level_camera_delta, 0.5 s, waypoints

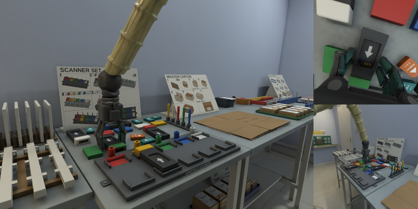R -168 275 667, 0 100 0, 82 0 57, 72. Base. Camera 297, 0 19 98, 100 -2 0

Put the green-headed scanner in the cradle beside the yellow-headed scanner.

R500499500499500500476 B500500500
